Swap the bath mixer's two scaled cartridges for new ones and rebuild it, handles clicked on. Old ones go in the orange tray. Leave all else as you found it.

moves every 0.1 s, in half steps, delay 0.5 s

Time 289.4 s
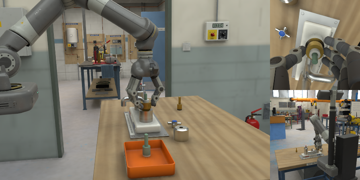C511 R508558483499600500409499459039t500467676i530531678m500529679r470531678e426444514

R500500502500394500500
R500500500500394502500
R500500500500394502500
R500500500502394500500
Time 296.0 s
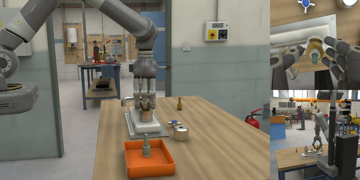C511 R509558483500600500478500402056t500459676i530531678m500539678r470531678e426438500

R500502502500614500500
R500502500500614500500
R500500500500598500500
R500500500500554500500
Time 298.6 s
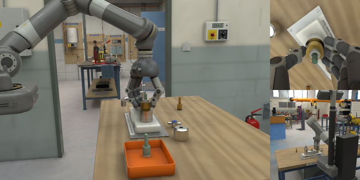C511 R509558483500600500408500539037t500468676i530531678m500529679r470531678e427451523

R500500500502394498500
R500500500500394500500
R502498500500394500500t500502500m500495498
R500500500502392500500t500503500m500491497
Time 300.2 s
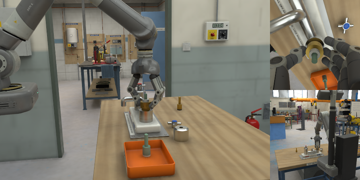C511 R509557483500600500598500479037t500468677i530531678m500528678r470531678e426435487

R500500498500394500500t500502499m500494500
R500500498500396500500t500503498m500491499
R500500498500398500500t500504497m500487498
R500500498500398500500t500506496m500484496
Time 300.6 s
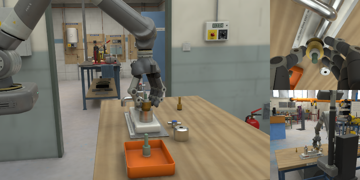C511 R509557483500600500581500559037t500468677i530531678m500529678r470531678e426434480

R500500498500398500500t500507497m500482495
R500500498500398500500t500509497m500482494
R500500498500400500500
R500500498500400500500
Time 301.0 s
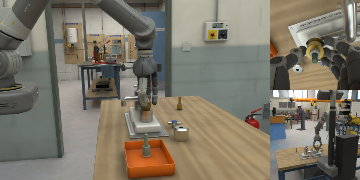C511 R509557483500600500512500599039t500467677i530531678m500530679r470531678e426434474

R502498498500398500500
R502496498500426500500t500503501m500496499
R502494498500468500500t500505502m500493498
R502494498t500507503m500489497
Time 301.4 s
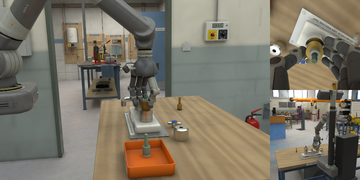C511 R509557483500600500437500578038t500467675i530531678m500528679r470531678e427435468

R500494500t500509501m500485495
R500494500t500510499m500482494
R500496500t500512496m500482494
hold
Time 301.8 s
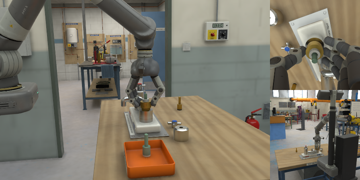C511 R508557483500600500402500519038t500467675i530531678m500528679r470531678e427436463

hold
R500498500
R498486502
R498472502e487492494
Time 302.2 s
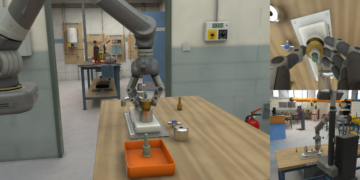C511 R509556483500600500401500516038t500467679i530531678m500528679r470531678e427436463

R498458502e484490485
R500450500e483492481
R500450500e485494481
R500456500e487496482
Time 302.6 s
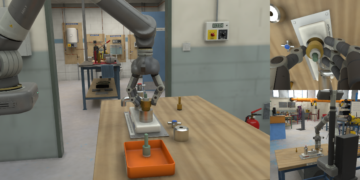C511 R509556483500600500401500516037t500468678i530531678m500529679r470531678e427436463

R500474500e494498489
R500492500e499500496
Re502500498
hold
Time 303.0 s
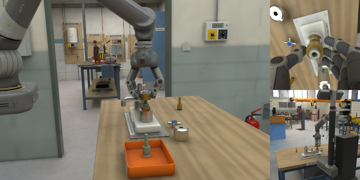C511 R508547483500600500401500516037t500468678i530531678m500529679r470531678e423434460

R498498500500502500500
R486492496498516500500
R471488491498530498500
R457498489500534498500
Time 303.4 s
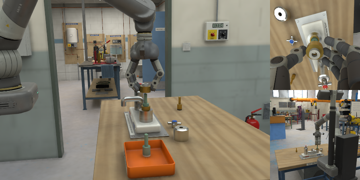C511 R508541483500600500401500516037t500468678i530531678m500529679r470531678e421433458

R450512486500536498500
R446526482498536500500
R444532481498534500500
R442540483498534500500
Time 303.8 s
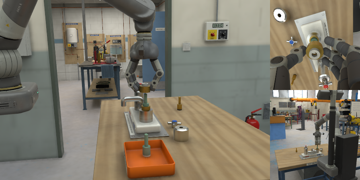C511 R507541482500600500402500522037t500468678i530531678m500529679r470531678e420432458

R442546483498536500500
R444552483498536500500
R444560483498534500500
R448572484498534498500
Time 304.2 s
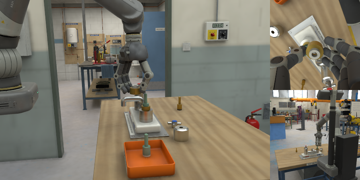C511 R497543479501600499412502548037t500468678i530531678m500529679r470531678e411427461

R453580487500534498500
R467578491500528500500
R483572495498520500500
R492558497498510500500
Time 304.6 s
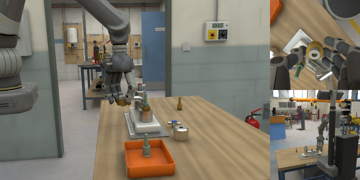C511 R484553475501600497428503570037t500468678i530531678m500529679r470531678e406424463

R498540500
R500526500500500500500
R500516500
R500508500
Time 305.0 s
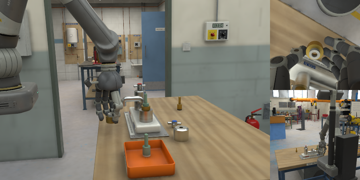C511 R474571472502600496448504585037t500468678i530531678m500529679r470531678e410426463

hold
Rt500502497m500493499
Rt500503495m500490498
Rt500503496m500491498
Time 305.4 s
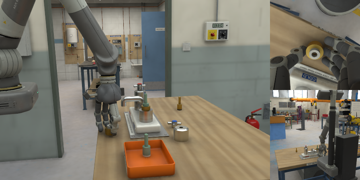C511 R473581472501600496452505588037t500468678i530531678m500529679r470531678e418430462

Rt500502500m500497499
Rt500501502m500501500
Rt500499502m500503500
Rt500498501m500504500
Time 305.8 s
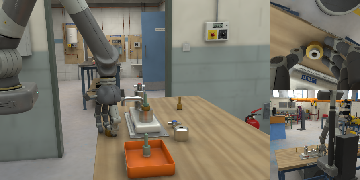C511 R473582472501600495452505588038t500468677i530531678m500529679r470531678e419430462

Rt500497500m500505500
R500494500t500491500i500537504m500511500r500546503
R500464500500502500500t500493500i500560499m500512500r500576492
R500432500500504500500t500496499i500566492m500506499r500581482
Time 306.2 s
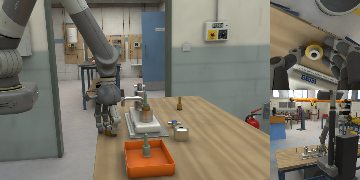C511 R473582472501600496452504588040t500466676i530531678m500529678r470531678e419431462

R502410502500508500500i500548485m500501500r500546483
R508400503502512502500i500531485m500498500r500519489
R516398504504516503500i500522486r500512491
R523400506504522503500r500510492
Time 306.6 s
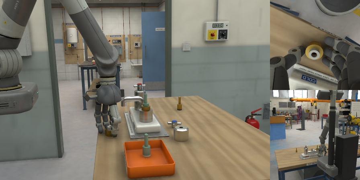C511 R473581472501600496452505588048t500462677i530537680m500534678r470536680e418430462

R535404509504530503500i500511492
R550414514506538503500i500507495
R570434521508550501500
R585456523510560502500r500501499
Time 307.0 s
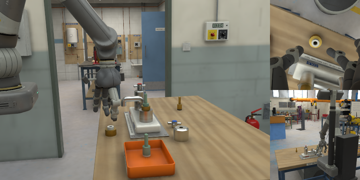C511 R474563472501600496457504590058t500459676i530607670m500540678r470614665e404423465

R593486526510566500500i500501499
R593510526510566498500i500502498
R576522522509562497500
R556526517507554495500
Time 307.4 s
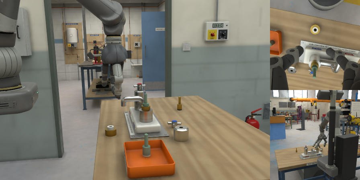C511 R481542475500600499478501598057t500459676i530624658m500539678r470624658e398421468

R529516510505532495500i500503497
hold
R500500500
hold
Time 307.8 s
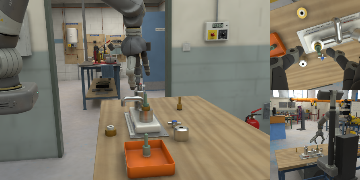C511 R501537480501600507527493596057t500459676i530623659m500539678r470624657e411426465

hold
hold
R498528498t500508500i500502498m500491500
R498556498t500503499m500495499
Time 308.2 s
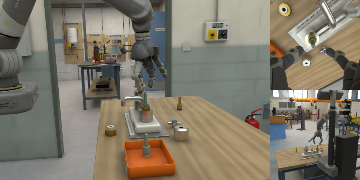C511 R509540483505599509551490585057t500459676i530623659m500539678r470625657e417429466

R502558500t500514497i500499500m500480495r500495504
R500540500t500505500i500503497m500495500r500501500
R498520500m500497501r500501499
Rt500502501
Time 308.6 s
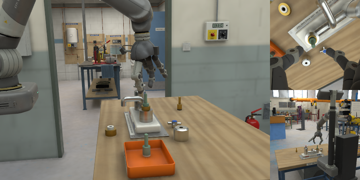C511 R509541483505599509550489586057t500459676i530623659m500539678r470625657e417429466

Rt500504499i500504496m500493498r500500501
Rt500516495i500500499m500476491r500494505
Rt500504501i500504496m500497501r500499500
Rt500501502m500502503r500501499
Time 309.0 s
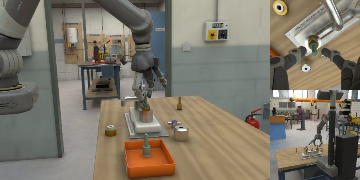C511 R509552483505599509550490586034t500468674i530619662m500525676r470622659e421432465

Rt500499502i500507494m500510504
Rt500503501
Rt500504500
Rt500504500
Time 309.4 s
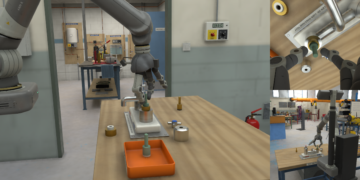C511 R509552483506599509550489586024t500472674i530619662m500519675r470624658e422432465

Rt500504500
Rt500504500
Rt500504500
Rt500504500
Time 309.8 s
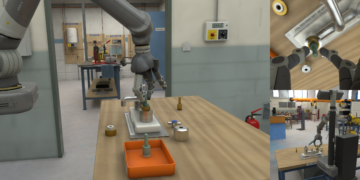C511 R509552483506599509550489586025t500475676i530622660m500523678r470622660e421432465

Rt500504500
Rt500503499m500495499
Rt500512495i500498502m500480493r500499500
Rt500522489i500494505m500465484r500496503
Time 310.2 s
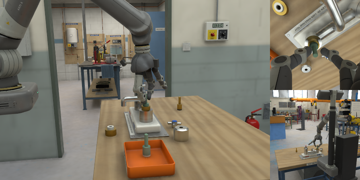C511 R509552483506599509550489586020t500481676i530624658m500524678r470622659e421432465

Rt500529484i500491507m500460477r500493506
Ri500491507r500494505
Rt500529484i500492506m500462477r500495503
Ri500492505r500495503
Ri500492505r500497502
Rt500528485i500492505
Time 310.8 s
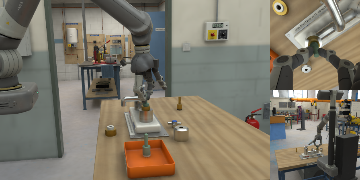C511 R509552482505599509550489586006t500485675i530622660m500515675r470618663e421432465

Ri500492505r500503498
Ri500492504
hold
hold
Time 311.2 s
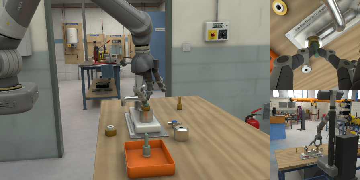C511 R509553482505599509550489586005t500486674i530611668m500515675r470607671e422432465

Ri500496502
R500492502
R500486502
R500480500
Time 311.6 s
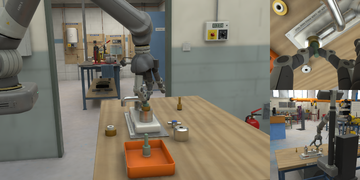C511 R509553482505599509550490586005t500486674i530601674m500515675r470605672e422432465

R500478500
R500478500
R500476500
R500462500
R500458500
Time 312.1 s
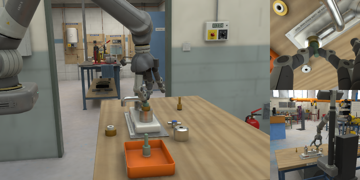C511 R509552483505599509550490586005t500486674i530595676m500515675r470605672e421432465

R498476500
R500502500
hold
hold
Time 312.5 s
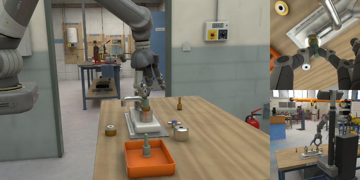C511 R509547483505599509550490586005t500487674i530595676m500515675r470605672e420431465

R498492463500508500500
R497486427500516500500
R494486404500518500500e484496469
R496492396500516500500e489500466
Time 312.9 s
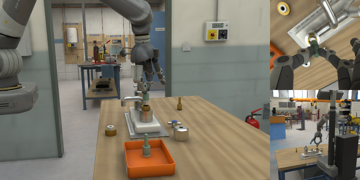C511 R509543483506599509550489586005t500487674i530595676m500515675r470605672e417429466

R496498394500516500500
R496502394500514500500
R496504396500514500500
R496508394498514500500
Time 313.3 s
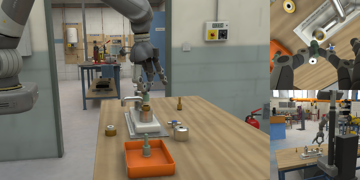C511 R508542472506599509557489582005t500487674i530595676m500515675r470605672e416429464

R496512394498514502500
R496516396500516502500
R497524398500516500500
R496530404498514500500
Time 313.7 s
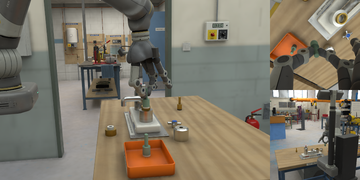C511 R508541448507599508566489574005t500487674i530595676m500515675r470605672e414429457

R497540429498512500500
R498542457498510498500
R499526482498506498500
R499508496
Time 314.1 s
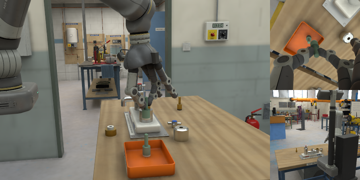C511 R507545425507599507574490566005t500487674i530595676m500515675r470605672e417432449

hold
hold
hold
R500498500
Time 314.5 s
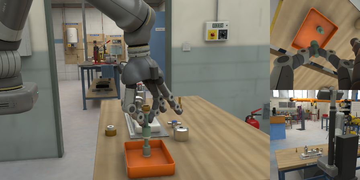C511 R506553411508599506580490559005t500487674i530595676m500515675r470605672e420437442

hold
R500496500
hold
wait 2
R500532502
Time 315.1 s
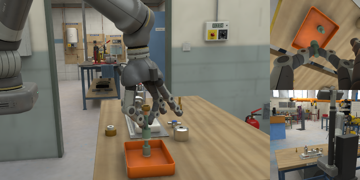C511 R506553411509599506580490559005t500487674i530595676m500515675r470605672e420438441

R500562502
R502568500502502502500
R502556498
R498542500
R498530502
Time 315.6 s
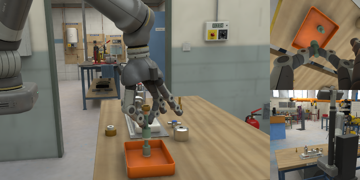C511 R506553411509599506580490559005t500487674i530595676m500515675r470605672e420437442

R500520500
R500514500
R498508500
hold
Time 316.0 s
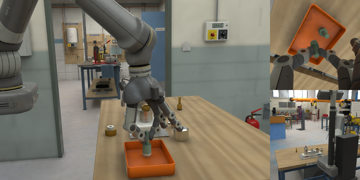C511 R507567411508600506581490558005t500487674i530595676m500515675r470605672e426443438

hold
hold
Rt500514494m500479491r500502499
R500502500500498500500t500500501m500499500r500501500
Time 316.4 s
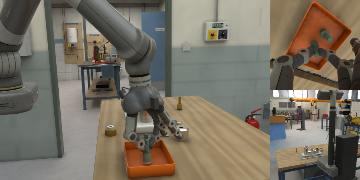C511 R506572411508600506581490558005t500487674i530595676m500515675r470605672e427445437

Rt500499500m500501500
Rt500498500m500502500
Rt500496499m500502500
Rt500491500i500508496m500506501r500506496
Rt500489501i500517491m500508502r500512491
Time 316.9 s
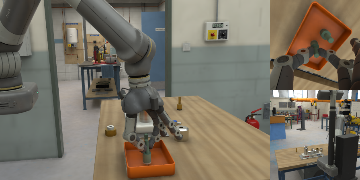C511 R506572411508599506580490559006t500486674i530595676m500515675r470605672e427445437

R500492502i500517490m500506502r500510493
R500462502t500495501i500516490m500502501r500513490
R501434506498498500500i500512491r500512491
R510434530498486498500i500511491r500507494
